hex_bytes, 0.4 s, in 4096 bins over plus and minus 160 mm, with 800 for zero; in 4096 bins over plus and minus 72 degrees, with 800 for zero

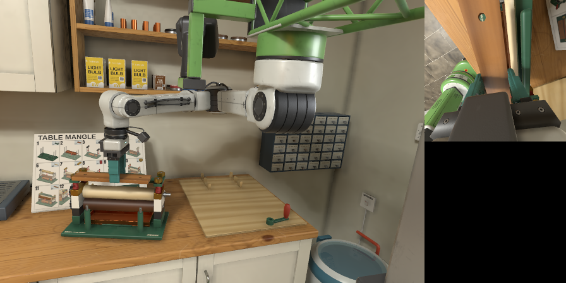R -277 314 784, 0 100 0, -2 0 100, 49. Base. Camera 1423, 1 23 97, 100 -6 0

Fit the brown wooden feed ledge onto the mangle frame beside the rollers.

7FB802B848037FC7FF95F800800800
